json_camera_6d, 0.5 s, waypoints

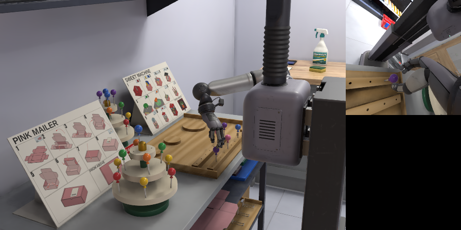R 161 104 1446, 3 95 32, 36 29 -89, 38, tips 13 14 104, 20 65 105, 6 65 106, -8 34 55. Base. Camera 676, -3 -95 -32
{"arm": {"position": [0.161, 0.104, 1.446], "rotation": [0.934, -0.141, 0.329, 0.357, 0.289, -0.888], "gripper": 0.038, "thumb": [0.013, 0.014, 0.104], "index": [0.020, 0.065, 0.105], "middle": [0.006, 0.065, 0.106], "ring": [-0.008, 0.034, 0.055]}, "base": [0.000, 0.000, 0.000]}

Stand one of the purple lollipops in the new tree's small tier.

{"arm": {"position": [0.161, 0.115, 1.450], "rotation": [0.934, -0.141, 0.329, 0.357, 0.290, -0.888], "gripper": 0.031, "thumb": [0.013, 0.019, 0.104], "index": [0.020, 0.061, 0.105], "middle": [0.006, 0.059, 0.105], "ring": [-0.008, 0.034, 0.056]}, "base": [0.000, 0.000, 0.000]}
